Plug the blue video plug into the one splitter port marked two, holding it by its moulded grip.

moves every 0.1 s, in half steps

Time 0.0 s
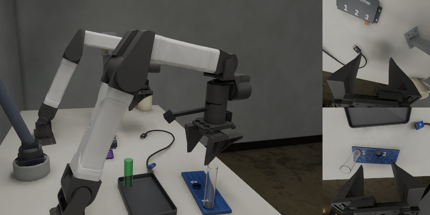C516 R524580409496600499454499589075 L463580522498600499454500589075

L500500500500500500466
L504500490501496498500
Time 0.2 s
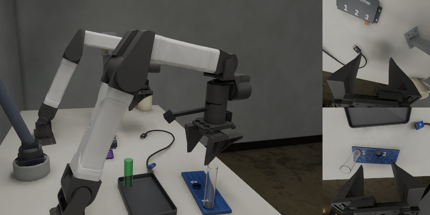C516 R524580409496600499454499589075 L463580522498600499454500589065

L509502475503490495500
L515502446506480490500
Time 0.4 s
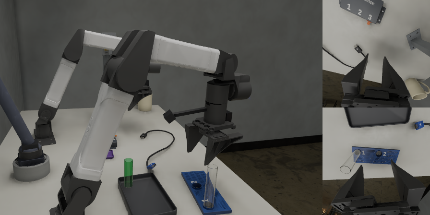C516 R524580409496600499454499589075 L464580519499600500450500587041

L522500412508470484500
L527500389507462478500
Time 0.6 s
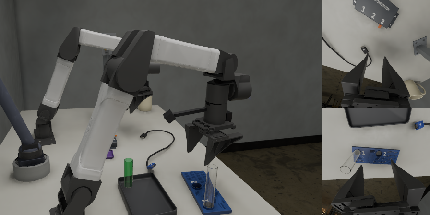C516 R524580409496600499454499589075 L467580509505600503441501580041

L530502384503456473500
L531504383498454473500
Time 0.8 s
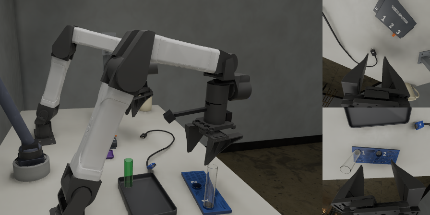C516 R524580409496600499454499589075 L470581497514599505429507570041

L532506381494454472500
L532506381491456473500
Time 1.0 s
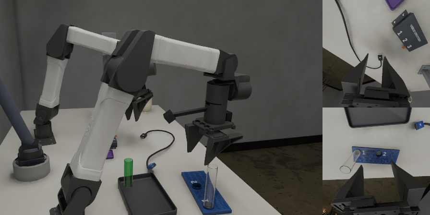C516 R524580409496600499454499589075 L474582485522597505420515558041

L531508378486456473500
L533510376480458471500
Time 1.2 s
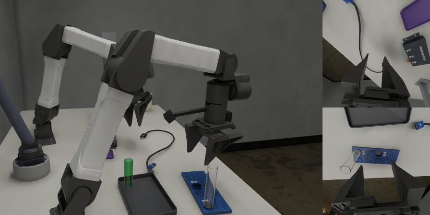C516 R524580409496600499454499589075 L477583473531595504414526545041

L533516376475458472500
L532520381471460475500
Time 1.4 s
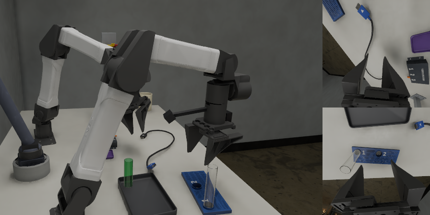C516 R524580409496600499454499589075 L481585461539592500412537529041

L535524383469462478500
L533538395468466483500
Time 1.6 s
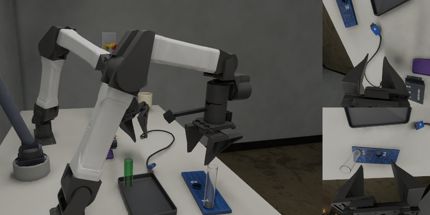C516 R524580409496600499454499589075 L485586449547588495413547513041

L529552412472474487500
L518556441481482493500
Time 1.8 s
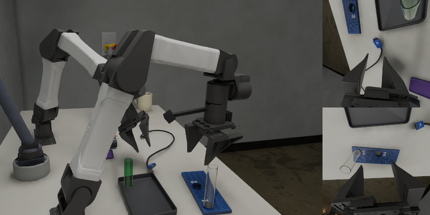C516 R524580409496600499454499589075 L488591441551585491414551501041

L514546466489490498500
L506530487
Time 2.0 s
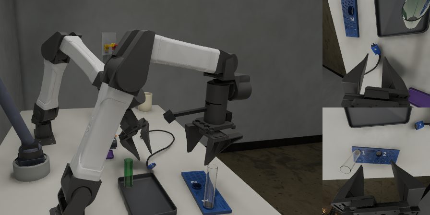C516 R524580409496600499454499589075 L489595439552585490415552497041

hold
hold
L498508499
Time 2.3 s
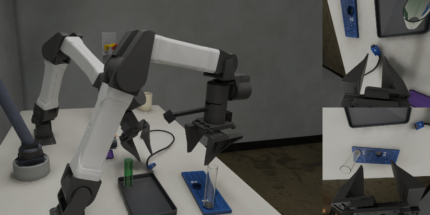C516 R524580409496600499454499589075 L489596439552585490415552497041

L504514498
L510520499498498503500
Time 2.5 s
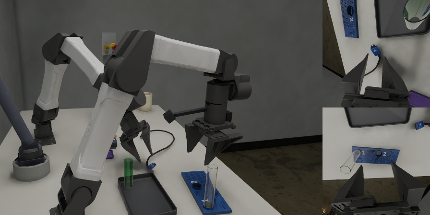C516 R524580409496600499454499589075 L490597439552585490414552497041

L517528496
L524528496498498503500
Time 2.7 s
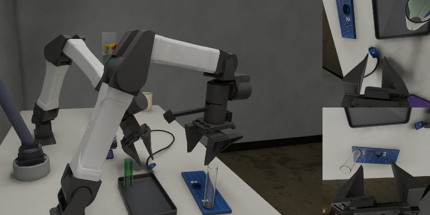C516 R524580409496600499454499589075 L491600438550586490413550497041

L528526496
L524524496
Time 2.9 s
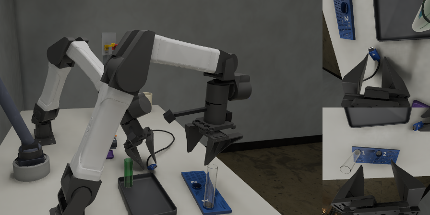C516 R524580409496600499454499589075 L493602438550586490413550496041

L517518496
L509514496497500501496
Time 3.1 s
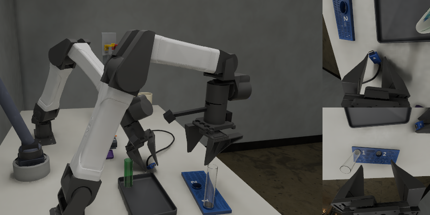C516 R524580409496600499454499589075 L494604438550586490413550495041

L505510496
L500510493500500500491
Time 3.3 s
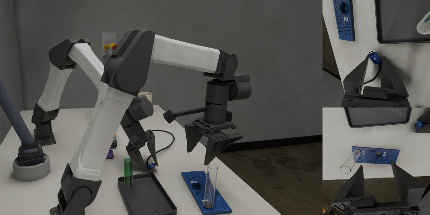C516 R524580409496600499454499589075 L494604437550586489413550495033

L493508489503502499500
L488510485503504499490
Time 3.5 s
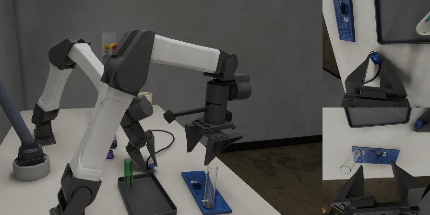C516 R524580409496600499454499589075 L494604436551586490414551496033

L484514480503504502490
L485514483503504502490
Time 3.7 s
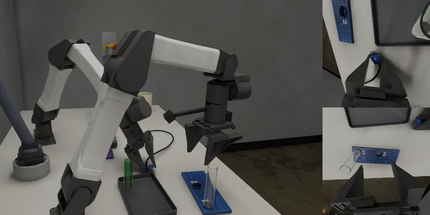C516 R524580409496600499454499589075 L493604435551585490414551497032

L486512489
hold
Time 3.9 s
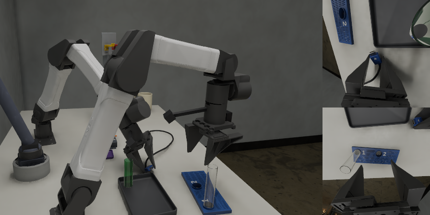C516 R524580409496600499454499589075 L493604434551585490414551498032

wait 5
L494508501501502503500
L497506508501502503510
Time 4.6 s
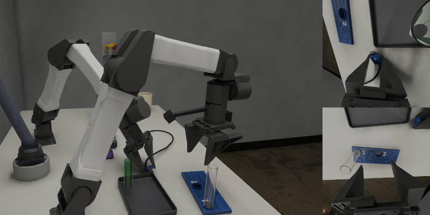C516 R524580409496600499454499589075 L493604435551585490414551498032

L499502513499502502506
L498502522501500503500
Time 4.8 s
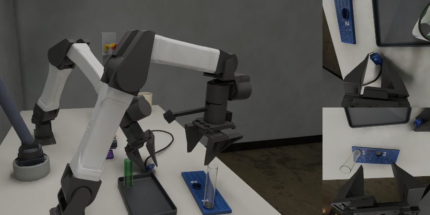C516 R524580409496600499454499589075 L494603436552585489415552498038

L493504522
L492498516
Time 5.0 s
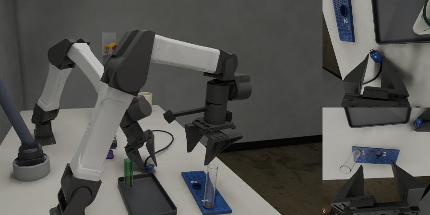C516 R524580409496600499454499589075 L493603437551585490414551498038

L494496513500500500500
hold
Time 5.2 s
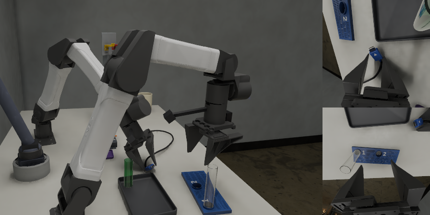C516 R524580409496600499454499589075 L493603438551585490414551497038

hold
hold
L489496498496504500500
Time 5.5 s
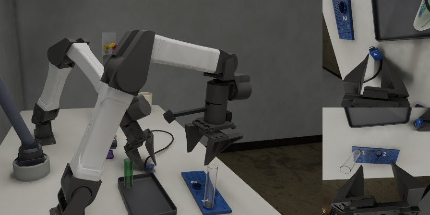C516 R524580409496600499454499589075 L493604439551585490414551497038

L479496492491506499500
L471498486488508500500
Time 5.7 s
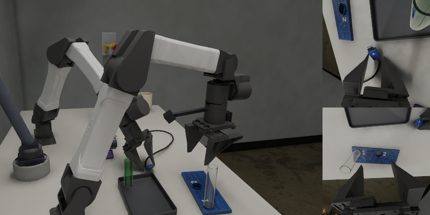C516 R524580409496600499454499589075 L491603437551585486414551498038

L471498486486508500500
L472500485487506501500
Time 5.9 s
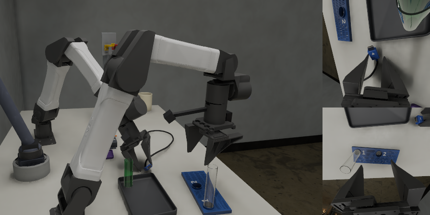C516 R524580409496600499454499589075 L489603436551584481414552497038

L477500488492506502493
L483500489
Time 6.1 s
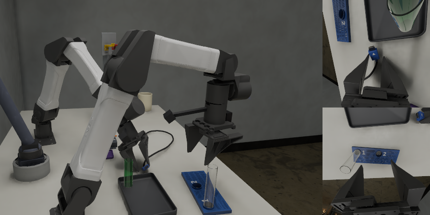C516 R524580409496600499454499589075 L487603436551583479414552497031

hold
L493498493497502501500
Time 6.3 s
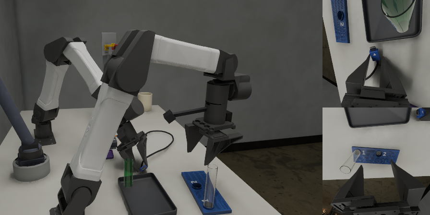C516 R524580409496600499454499589075 L486603435551583478414551497031

L493498496
hold
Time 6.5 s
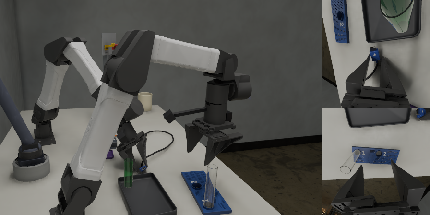C516 R524580409496600499454499589075 L486604435551583478414551497031

hold
L494496487504502500500
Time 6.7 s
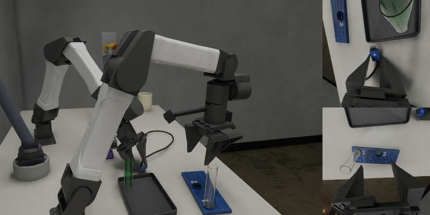C516 R524580409496600499454499589075 L486604435550583478414551497031

L493496481510502499500
L494496480511500497500
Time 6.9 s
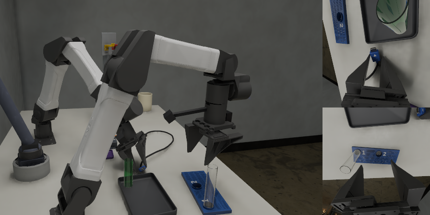C516 R524580409496600499454499589075 L486603434551584480414552499031

L496500483510500499500
L497504489
